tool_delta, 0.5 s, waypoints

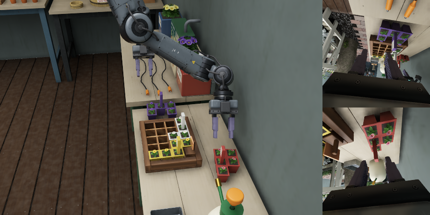R 216 725 794, -2 77 -64, 100 0 -2, 44. L -75 691 1155, 5 74 -67, 100 0 7, 44. Camera 1669, 0 61 80, 100 0 0

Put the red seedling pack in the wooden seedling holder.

R500501549499501501480 L500500500
